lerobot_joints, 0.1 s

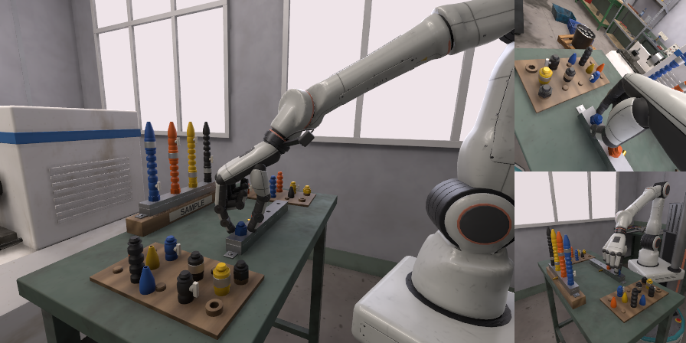R joints -28 -14 132 20 36 -54, 415 278 874, 0 0 -100, 61 79 0, 13, tips 20 42 176, 22 90 177, 10 62 99, -14 58 89, -31 58 79. Torso joints 352. Base. Camera -11 609 1108, 73 -65 -20, -66 -75 1
{"j1.pos": -28.5, "j2.pos": -14.2, "j3.pos": 132.4, "j4.pos": 20.1, "j5.pos": 35.5, "j6.pos": -54.2, "grip.pos": 10, "thumb_x.pos": 20.3, "thumb_y.pos": 41.7, "thumb_z.pos": 176.1, "index_x.pos": 22.4, "index_y.pos": 89.8, "index_z.pos": 177.4, "middle_x.pos": 9.6, "middle_y.pos": 62.3, "middle_z.pos": 99.3, "ring_x.pos": -14.0, "ring_y.pos": 58.3, "ring_z.pos": 88.6, "little_x.pos": -31.0, "little_y.pos": 58.3, "little_z.pos": 79.2, "t1.pos": 351.6, "forward.pos": 0.0, "left.pos": 0.0, "turn_left.pos": 0.0}

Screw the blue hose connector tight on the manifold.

{"j1.pos": -28.5, "j2.pos": -14.2, "j3.pos": 132.4, "j4.pos": 19.9, "j5.pos": 35.5, "j6.pos": -54.0, "grip.pos": 9, "thumb_x.pos": 8.3, "thumb_y.pos": 43.7, "thumb_z.pos": 176.1, "index_x.pos": 33.4, "index_y.pos": 87.8, "index_z.pos": 177.4, "middle_x.pos": 9.6, "middle_y.pos": 62.2, "middle_z.pos": 98.4, "ring_x.pos": -14.0, "ring_y.pos": 58.4, "ring_z.pos": 88.9, "little_x.pos": -30.6, "little_y.pos": 58.3, "little_z.pos": 79.2, "t1.pos": 351.6, "forward.pos": 0.0, "left.pos": 0.0, "turn_left.pos": 0.0}
